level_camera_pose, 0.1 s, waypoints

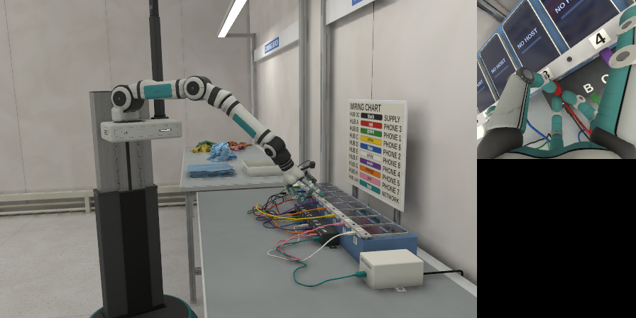R 274 425 1627, 54 84 7, -83 54 -10, 17, tips 0 -14 133, 113 -37 129, 9 15 134, -9 15 134, -113 -37 129. Base. Camera 1366, 0 16 99, 100 3 0
R569606657554584507417554490017t500500500i500500500m500500500r500500500l500500500 B500500500

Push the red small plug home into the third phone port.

R570606657554584507417555490003t500501500i499500501m498497499r501498499
